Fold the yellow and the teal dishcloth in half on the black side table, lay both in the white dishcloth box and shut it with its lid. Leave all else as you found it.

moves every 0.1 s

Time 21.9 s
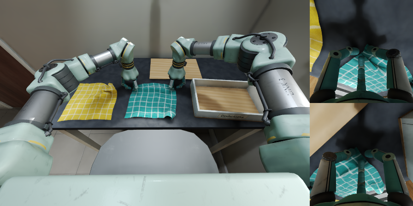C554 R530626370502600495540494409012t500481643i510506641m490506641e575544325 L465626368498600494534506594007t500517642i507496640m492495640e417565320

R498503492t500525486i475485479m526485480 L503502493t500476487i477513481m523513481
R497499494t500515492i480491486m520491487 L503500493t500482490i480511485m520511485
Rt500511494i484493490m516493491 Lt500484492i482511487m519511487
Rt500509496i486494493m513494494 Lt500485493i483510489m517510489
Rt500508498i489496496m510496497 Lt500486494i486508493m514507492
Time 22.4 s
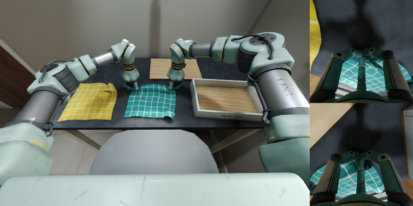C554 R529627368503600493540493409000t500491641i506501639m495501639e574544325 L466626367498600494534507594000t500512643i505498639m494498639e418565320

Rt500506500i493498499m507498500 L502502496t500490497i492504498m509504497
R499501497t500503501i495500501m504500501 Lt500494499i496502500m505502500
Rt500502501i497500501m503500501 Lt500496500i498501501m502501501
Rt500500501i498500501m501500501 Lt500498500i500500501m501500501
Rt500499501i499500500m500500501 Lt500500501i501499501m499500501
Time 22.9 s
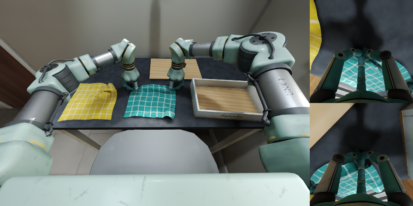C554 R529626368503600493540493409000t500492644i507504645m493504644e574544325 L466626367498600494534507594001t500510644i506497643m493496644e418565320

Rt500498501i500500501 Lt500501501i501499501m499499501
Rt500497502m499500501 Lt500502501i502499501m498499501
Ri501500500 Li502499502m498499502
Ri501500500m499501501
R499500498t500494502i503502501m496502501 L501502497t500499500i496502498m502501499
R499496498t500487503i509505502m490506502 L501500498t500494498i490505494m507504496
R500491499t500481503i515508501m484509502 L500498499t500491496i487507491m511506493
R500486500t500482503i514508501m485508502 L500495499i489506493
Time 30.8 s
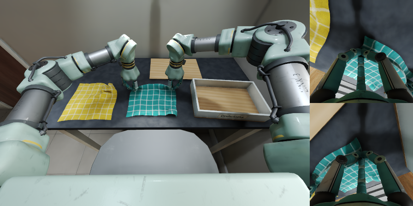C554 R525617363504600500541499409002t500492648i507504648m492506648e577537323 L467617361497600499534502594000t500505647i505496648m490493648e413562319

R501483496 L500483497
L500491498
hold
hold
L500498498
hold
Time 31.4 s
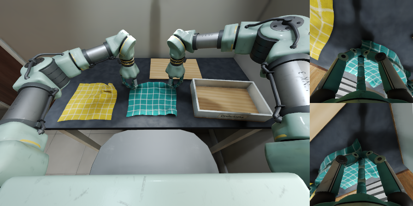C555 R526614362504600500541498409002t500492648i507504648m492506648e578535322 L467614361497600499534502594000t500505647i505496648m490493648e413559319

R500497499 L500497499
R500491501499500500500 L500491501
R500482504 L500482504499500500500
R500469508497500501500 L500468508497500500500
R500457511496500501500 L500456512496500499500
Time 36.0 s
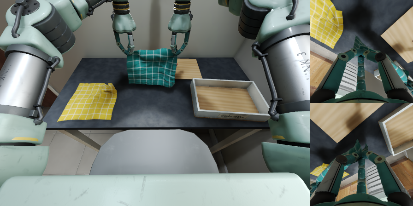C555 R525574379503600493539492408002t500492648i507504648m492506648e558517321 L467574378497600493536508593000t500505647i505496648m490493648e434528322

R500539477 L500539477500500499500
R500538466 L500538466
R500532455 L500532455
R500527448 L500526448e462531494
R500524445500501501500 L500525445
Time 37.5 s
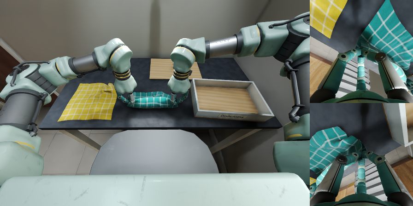C554 R526611332502600493538493408002t500492648i507504648m492506648e589531318 L468611332498600493536507593000t500505647i505496648m490493648e403563314

R500494524 L500494524
R500491535 L500491535
R500493537 L500494537
R500497533 L500497533
R500499522 L500499522
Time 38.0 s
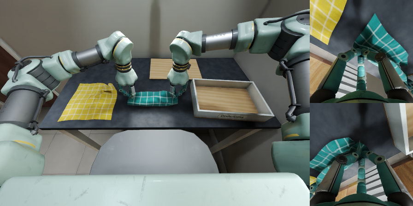C554 R526609343502600492538492408002t500492648i507504648m492506648e586531319 L468609342498600492536508593000t500505647i505496648m490493648e406559316

L500499512
hold
hold
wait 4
R500498500 L500498500
hold
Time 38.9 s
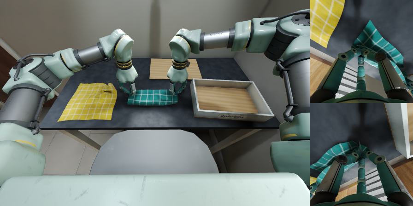C554 R526610347502600493538492408002t500492648i507504648m492506648e584531320 L468610346498600493536508593000t500505647i505496648m490493648e407559317

hold
hold
R500499499
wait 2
R500499506 L500498506
R500498513 L500498513
R500498521500499499500 L500498521500500501500
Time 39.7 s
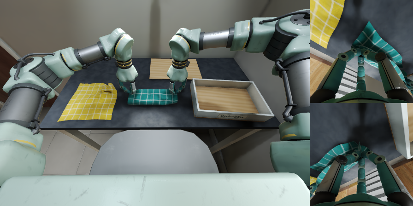C554 R525609349502600493538492408002t500492648i507504648m492506648e584531320 L468609348498600493536508593000t500505647i505496648m490493648e408558318

R500498526 L500499525
R500500528 L500499527
R500501528 L500500528
R500502526 L500502526501500500500
R500502523 L500502523
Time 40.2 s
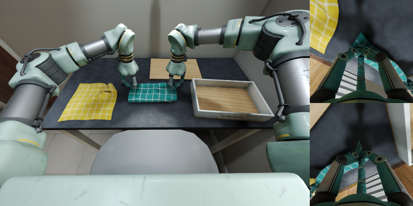C555 R525610359503600492539492408002t500492648i507504648m492506648e578532322 L468610359497600492536508593000t500505647i505496648m490493648e414556320

R500501516 L500502515
R500500508501500500500 L500500508
hold
hold
R500499499
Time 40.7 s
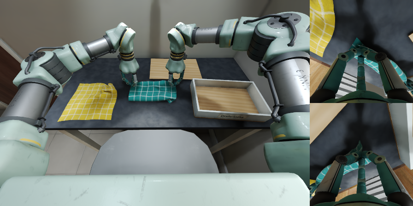C555 R525610364503600493539492408002t500492648i507504648m492506648e575533323 L467610363497600493536508593000t500505647i505496648m490493648e416555321

hold
R500498499 L500497499
R500490500 L500490501
R500479502 L500479502
R500463505 L500463505e508479504
R500450507 L500450506
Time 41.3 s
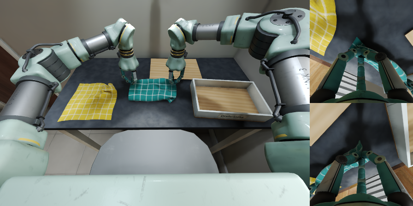C555 R525606364503600493539492408002t500492648i507504648m492506648e575531322 L467606364497600493536508593000t500505647i505496648m490493648e416552321

R500441509 L500441509
R500437511 L500438511
R499439518 L500439519
R500443526 L500444526
R500456532 L500455532
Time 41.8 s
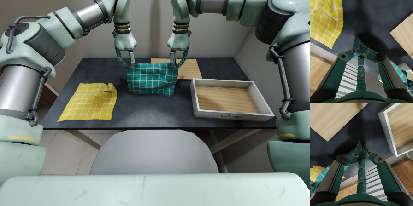C554 R525583371503600493539492408002t500492648i507504648m492506648e569519320 L467583370497600493536508593000t500505647i505496648m490493648e423536322

R500467535 L500467535
R500477535500500500500 L500477535
R500483530 L500483530
R500488523 L499487523
R500491514e434537505 L499490516
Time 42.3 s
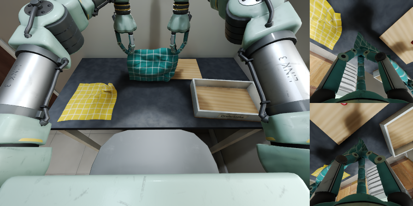C555 R525574384503600492539492408002t500492648i507504648m492506648e549521322 L467574383498600492536508593000t500505647i505496648m490493648e442528323

R498493506e445536503 L499493509
Re462528501 Le541505499
hold
hold
hold
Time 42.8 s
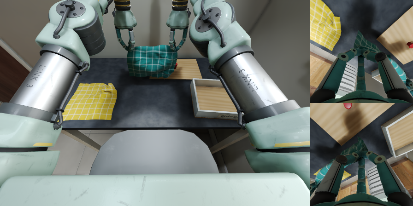C555 R524572387503600493539492408002t500492648i507504648m492506648e535530323 L467572387498600493536508593000t500505647i505496648m490493648e456528322

hold
hold
hold
hold
hold
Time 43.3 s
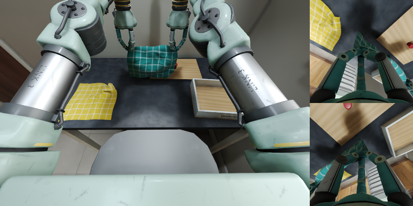C555 R525573387503600493539492408002t500492648i507504648m492506648e535530323 L467572387497600493536508593000t500505647i505496648m490493648e456528322

hold
hold
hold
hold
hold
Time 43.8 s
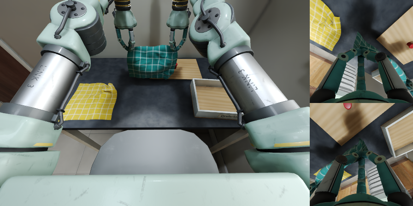C555 R525572387503600493539492408002t500492648i507504648m492506648e535530323 L467572387497600493536508593000t500505647i505496648m490493648e456528322

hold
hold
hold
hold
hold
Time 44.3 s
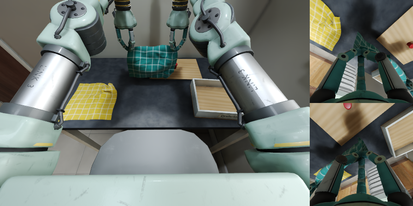C555 R525572387503600493539492408002t500492648i507504648m492506648e535530323 L467572387497600493536508593000t500505647i505496648m490493648e456528322

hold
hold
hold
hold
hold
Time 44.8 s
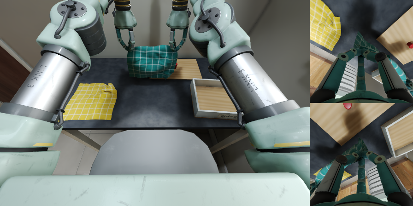C555 R525572387503600493539492408002t500492648i507504648m492506648e535530323 L467572387497600493536508593000t500505647i505496648m490493648e456528322

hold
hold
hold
R503504494e520489501 L500503493e484501503
R502507491 L500506489e467501504
R502510487 L499509487e459504503
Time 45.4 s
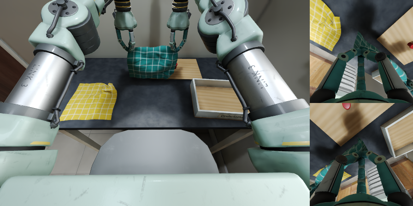C555 R525574386504600492539492408002t500492648i507504648m492506648e539527323 L467573386497600493536508593000t500505647i505496648m490493648e452528323

R500510485 L499511485
R499516481 L500517482
R499524476 L500525477
R500530471e544502500 L500531472
R500533467 L500533468
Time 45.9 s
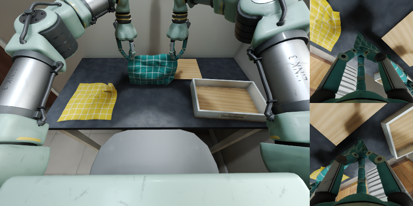C555 R525582379503600493539492408002t500492648i507504648m492506648e557520322 L467582379497600493536508593000t500505647i505496648m490493648e434532323

R500532464 L501531464
R500530462 L501530462
R500529461 L501529461
R500529461 L500529461
R500530461500500501500 L500530462
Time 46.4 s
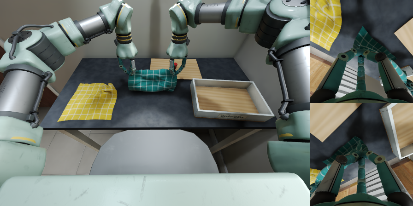C555 R525593367503600493539492408002t500492648i507504648m492506648e572522321 L467593366497600493536507593000t500505647i505496648m490493648e418542321

R500531462 L500531463
R500531462 L500531463
R501530462 L501530463
R501530463 L500530463e485532493
R501530463 L500530463e485531492
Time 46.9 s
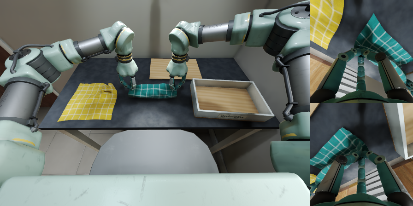C554 R525607351503600494539493408002t500492648i507504648m492506648e581527320 L468607351497600493536507593000t500505647i505496648m490493648e410552319

R500529462 L500529462
R500528461 L500528461
R500525459 L501524459
R501521457 L501521457
R501517458 L501517459
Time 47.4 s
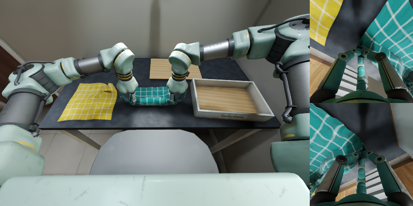C554 R525617336503600493539493408002t500492648i507504648m492506648e586533320 L468617336497600493536507593000t500505647i505496648m490493648e404562315

R501513463 L500514463
R500509473 L500509472499500500500
R500505484
hold
hold
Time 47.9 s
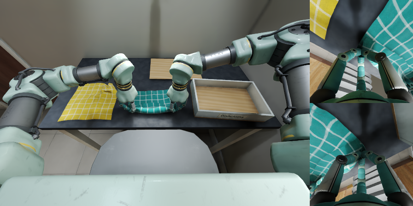C554 R525621328502600493539493408002t500492648i507504648m492506648e588536320 L468620328497600493536508593000t500505647i505496648m490493648e402567313

hold
R500490503 L500490503
R500480508 L500481508
R500472519500499500500 L500473518
R500471528 L500471526500499500500
R500477537500498500500 L500476534501498500500
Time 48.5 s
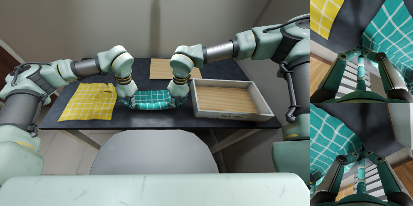C554 R525614333503600493539493408002t500492648i507504648m492506648e588532319 L468614332497600492536508593000t500505647i505496648m490493648e403562315

R499483543500498500500 L500482539
R499490546500498500500 L499490542501498500500
R499494548500498500500 L499494544500498500500e518494509
R498498548501498500500 L498498544500497500500
R498500547501498500500 L498500544
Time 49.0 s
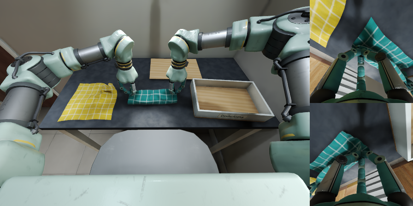C554 R525610350503600493542492409002t500492648i507504648m492506648e582530321 L467610348498600492533508594000t500505647i505496648m490493648e408557318

R498501543501498500500 L497501539501498500500
R498501537 L498501534
R499500525 L498501522501499500500
hold
hold
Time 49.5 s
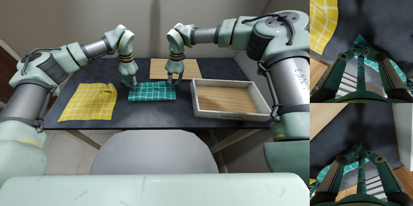C555 R524611364503600493543492410002t500492648i507504648m492506648e574533323 L467611360498600492531508595000t500505647i505496648m490493648e414556320

L500498500
hold
hold
R501503502500501500500 L501503506500501500500
R501508505500502500500 L502507511500503500500
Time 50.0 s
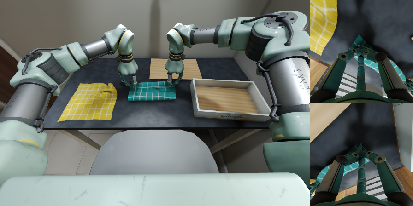C554 R524612365503600493543493410002t500492648i507504648m492506648e574533323 L467612362498600493532508595000t500505647i505496648m490493648e414555320

R502514503500503500500 L502514509
R502518497 L502518502
R502517489 L501518491
R501515482500500500500 L500515482
R500512478500499500500 L500512476501499500500
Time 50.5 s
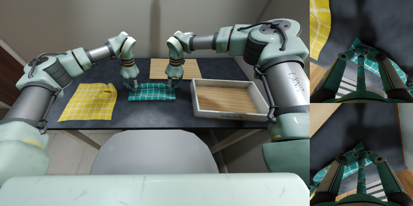C555 R525618362503600493541493409002t500492648i507504648m492506648e575537324 L467618361498600493534508594000t500505647i505496648m490493648e415559320

R500511477500498500500 L500511473
R500511479500498500500 L500511474500498500500
R500511482500498500500 L500511477500498500500
R500508487500498500500 L501508483499498500500
R500505492 L500504490
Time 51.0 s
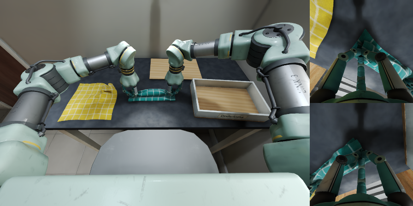C554 R525623356503600493543493410002t500492648i507504648m492506648e578539323 L467623352498600493532507595000t500505647i505496648m490493648e410564317

hold
hold
hold
hold
R500490498 L500491499
R501481496500501500500 L501482498500501500500
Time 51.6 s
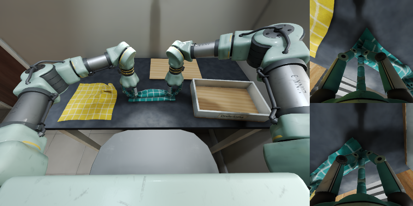C555 R525622355503600493544492410002t500492648i507504648m492506648e578539323 L467622352498600492531508595000t500505647i505496648m490493648e410564317

R501469494 L501469497
R501461490500502500500 L501460494500502500500
R501456486500502500500 L501455490
R501455482500502500500 L501455486500502500500
R501460482500502500500 L501461485500502500500e497479500
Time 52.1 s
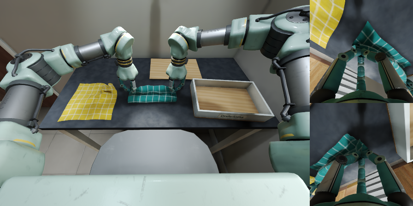C554 R525608351503600493542493409002t500492648i507504648m492506648e581530321 L467607349498600493533508594000t500505647i505496647m490493648e409555318

R501469483e505478492 L500469486e498486500
R501485482 L500485485
R500500480500501500500 L500500484500501500500
R500514476500502500500 L500514479
R501522473 L501522476500502500500
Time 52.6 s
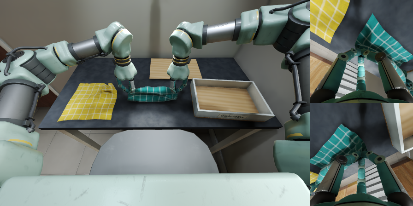C554 R525604345503600493540493409002t500492648i507504648m492506648e584524318 L467603344498600493535508593000t500505647i505496648m490493648e406553317

R501526471 L501526473
R501527469 L501527471
R500527469 L500527470
R500527470 L500527470
R500525472 L500525472
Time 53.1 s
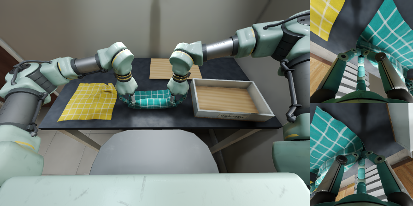C554 R525615333503600493539493408002t500492648i507504648m492506648e587530319 L468615332497600493536508593000t500505647i505496648m490493648e403561315

R500522477 L500523476
R500517488 L500517487
R501512500500499500500 L501512498500499500500
R501509510 L501508506500498500500
R501507514500498500500 L501507510
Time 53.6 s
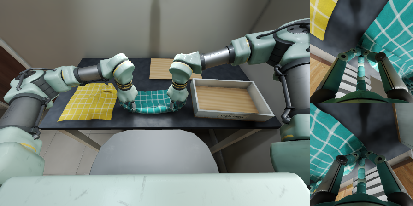C554 R526622331503600493540493409002t500492648i507504648m492506648e587535320 L468622330498600493535508593000t500505647i505496648m490493648e402567313

R501506515500498500500 L501506512500498500500
R501505515500498500500 L501505511500498500500
R501503511 L501503508
hold
L500500501
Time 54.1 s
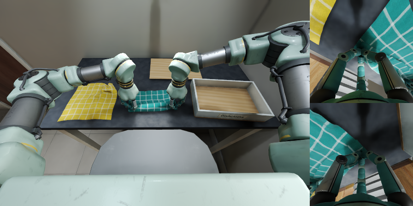C554 R526624335503600493542493409002t500492648i507504648m492506648e586537320 L468623333498600492533508594000t500505647i505496647m490493648e404568314

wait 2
Rt500515491i481489487m519488487 Lt500488493i485510489m517511489
Rt500506495i491495493m509494493 Lt500497497i495504494m509506494
Rt500495498i503502497m498501497 Lt500508499i506498498m499501498
Rt500492499i507505499m494503499 Lt500511500i509495499m495499499
Rt500491500i508505500m493504500 Lt500511501i509494501m494498500
